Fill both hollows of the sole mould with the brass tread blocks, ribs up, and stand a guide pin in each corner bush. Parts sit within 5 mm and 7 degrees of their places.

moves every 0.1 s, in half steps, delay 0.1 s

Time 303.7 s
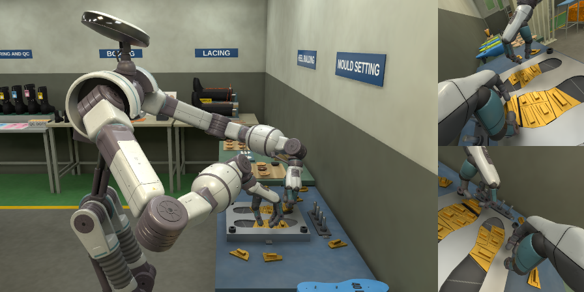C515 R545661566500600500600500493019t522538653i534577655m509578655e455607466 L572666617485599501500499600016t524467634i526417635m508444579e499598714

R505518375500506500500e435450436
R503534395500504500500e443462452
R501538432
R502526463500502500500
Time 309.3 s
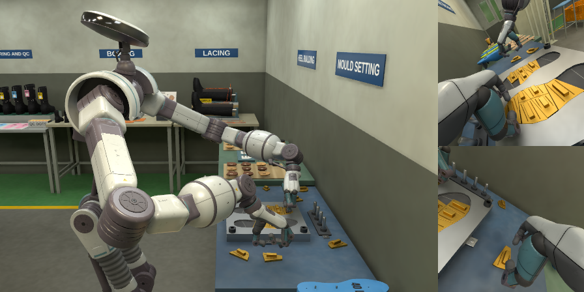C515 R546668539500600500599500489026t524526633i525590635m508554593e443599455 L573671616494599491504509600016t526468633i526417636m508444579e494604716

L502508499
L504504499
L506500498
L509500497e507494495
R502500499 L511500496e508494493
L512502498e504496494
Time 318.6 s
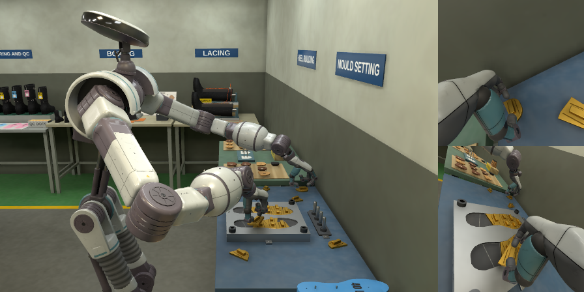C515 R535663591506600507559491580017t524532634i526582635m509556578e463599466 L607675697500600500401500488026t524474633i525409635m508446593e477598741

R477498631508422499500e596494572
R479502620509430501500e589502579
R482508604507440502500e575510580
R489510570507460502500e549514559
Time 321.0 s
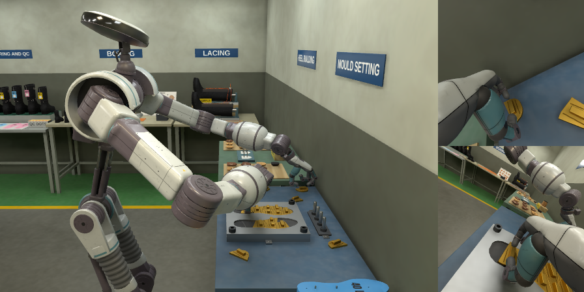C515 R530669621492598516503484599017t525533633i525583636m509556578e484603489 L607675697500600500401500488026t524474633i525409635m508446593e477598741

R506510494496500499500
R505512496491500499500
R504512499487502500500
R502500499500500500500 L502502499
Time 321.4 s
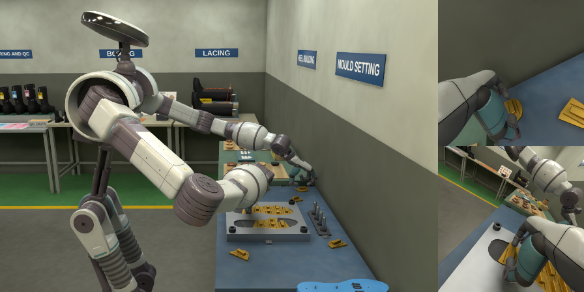C515 R531669621492599512504489599017t525533633i526583635m509556578e486602490 L607675697500600500401500488026t524474633i525409635m508446593e477598741

R501500497502500499500
hold
hold
hold
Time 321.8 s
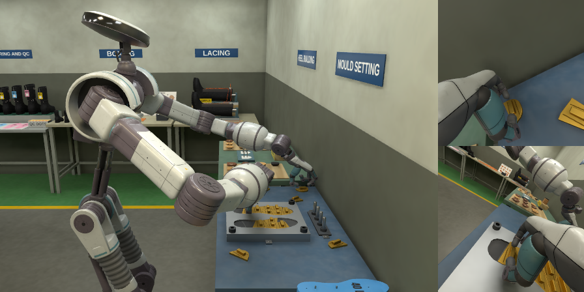C515 R531669621493599512504488599017t525533633i526583636m509556578e486602489 L607675697500600500401500488026t524474633i525409635m508446593e478598741

hold
hold
R499500496500500494500
R494500496502498489500
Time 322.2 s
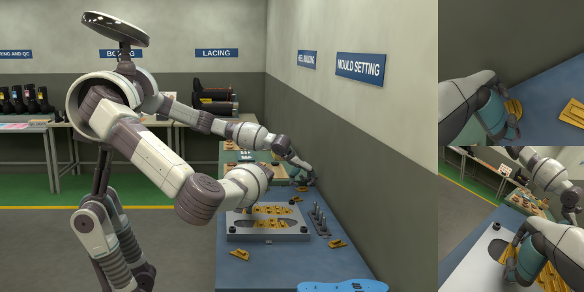C515 R531669621494599512503488599017t525533633i526583636m509556578e485602489 L607676697500600500401500488026t524474633i525409635m508446593e477598741

R494500494503498490500
R494500494
R495502491
R497502491t501515494i503482490 L500500500
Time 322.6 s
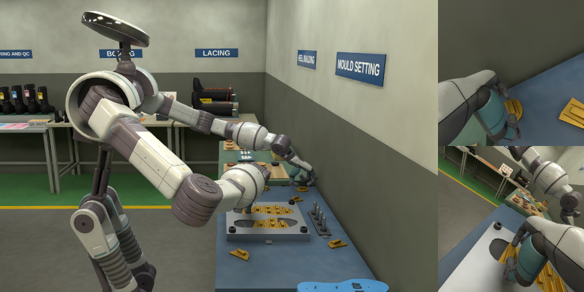C515 R530669620498599514502486599016t524534633i525584636m509556578e484602487 L607676697500600500401500488026t524474633i525409635m508446593e477598741

R499504490496500499500
R497504492490500497500
R498506494487500498500
R499506496487500498500
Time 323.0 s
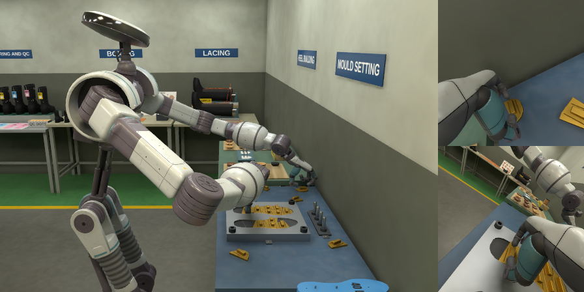C515 R530669620499600508502492600015t524535633i525585636m509556578e485601488 L607676697500600500401500488026t524474633i525409635m508446593e477598741

R499506496489500498500
R499506498489500500500
R501504497
R506504498
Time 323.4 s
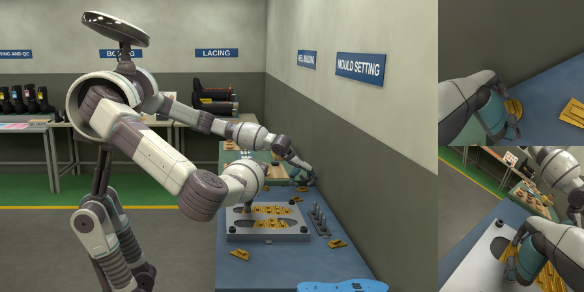C515 R530670620500600501502499600016t525534633i525585636m509556578e488599491 L607676697500600500401500488026t524474633i525409635m508446593e477598741

R508504497
R509504497
hold
hold
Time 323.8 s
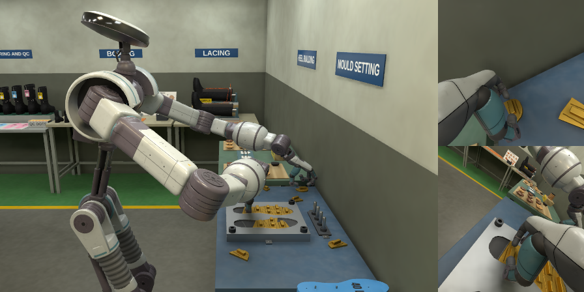C515 R531670621500600501502499600016t525534633i525584635m509556578e489599492 L607675697500600500401500488026t524474633i525409635m508446593e477598741

hold
Rt500508497i502488495 L501496502
Rt500501500i500498500 L501490508
Rt500499500i500501500 L503478527
L503468545
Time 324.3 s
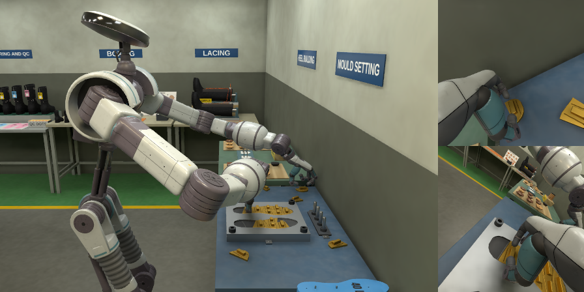C515 R531670621500600501502499600016t525534633i525584635m509556578e489599492 L607674698500600500401500488026t524474633i525409635m508446593e477597743

R503502497t500498500i500501500 L504466558
Rt500498500i500501500 L504472560
R499496498t500495500i499504500 L503482544
R500490500t500494501i499505500m500499506 L503492527
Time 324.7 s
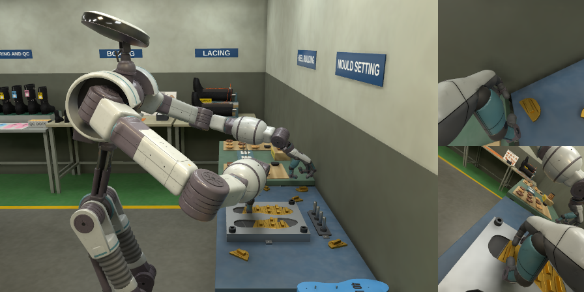C515 R532670620500600501502499600019t525532633i525587635m509556578e489599491 L608667710500600500401500488026t524474633i525409635m508446593e474593747

R503484501t499495500m500499507
R509482507500504500500i500501499m500500507 L501500502
R530486523500512500500t500499500m499500507e517492519
R555494540500522500500i500499500m499500507e529498539
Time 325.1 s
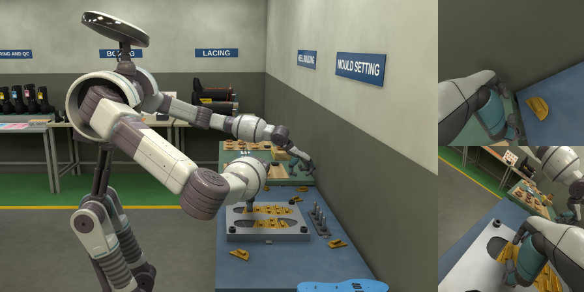C515 R533667621500600501505499600026t524526633i525591635m509555586e490598493 L608667712500600500401500488026t524474633i525409635m508446593e474593747

R580498557497534499500m500499506
R593502571497542499500
R604500578499544498500
R606500577501544497500
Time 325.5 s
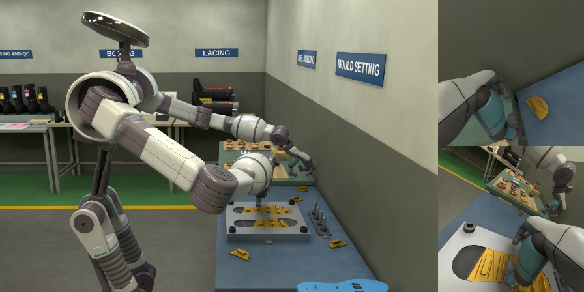C515 R547666632499600500525500597026t524526633i525590635m509554593e496599503 L608667712500600500401500488026t524474633i525409635m508446593e474593747

R604500578501546497500
R604500578499546496500e533508605
R604508578499546496500e529506613
R604516578499546496500e523508619
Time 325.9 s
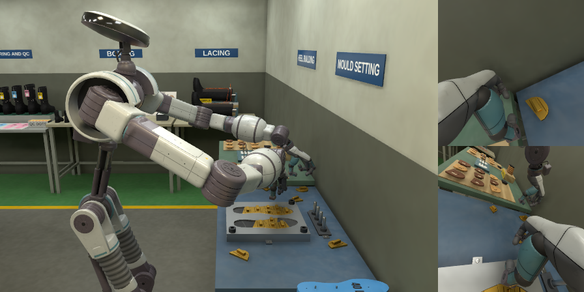C515 R572666650499600500558501581026t524526633i525590635m509554593e505602531 L608667712500600500401500488026t524474633i525409635m508446593e474593747

R593528571501542496500e514512618
R580532559501536496500
R554526538499524496500
R528516520499512496500
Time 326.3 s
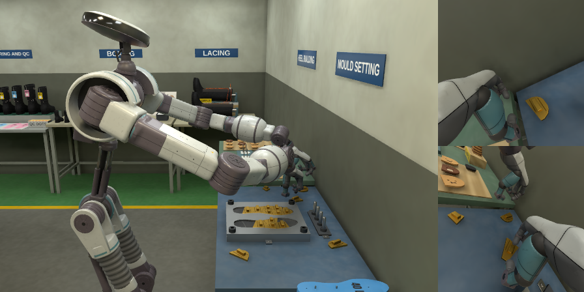C515 R590672664498600500579501562026t524526633i525590635m509554593e508603553 L608667712500600500401500488026t524474633i525409635m508446593e474593747

R511506507
R504502499501502496500
hold
R500502500
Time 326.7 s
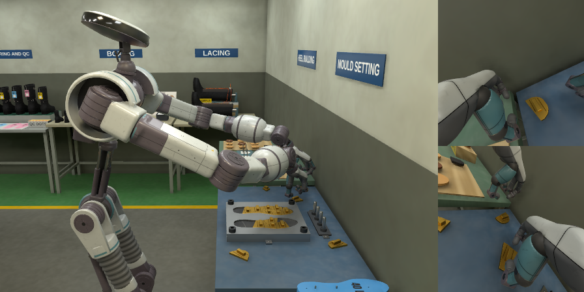C515 R593673665500600500581500559026t524526633i525590635m509554593e507604555 L608667712500600500401500488026t524474633i525409635m508446593e474593747

hold
hold
Rt499501500i500498500
R498504501t500503499i501497499m500500499
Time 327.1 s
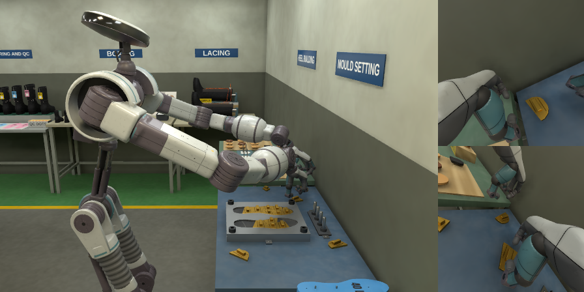C515 R593673665501600500581500559025t524526633i525590635m509554593e507604555 L608667712500600500401500488026t524474633i525409635m508446593e474593747

R498508501t500501500i500499500m499500500
R498512501
R499512503
R499512503
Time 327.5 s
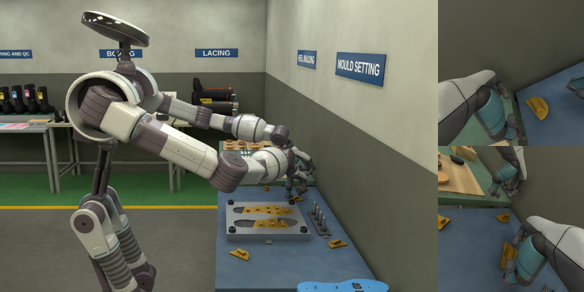C515 R592676666501600500581500559023t524528633i525589635m508554593e507605556 L608667712500600500401500488026t524474633i525409635m508446593e474593747

R500512500
R499512498
R500512500
hold
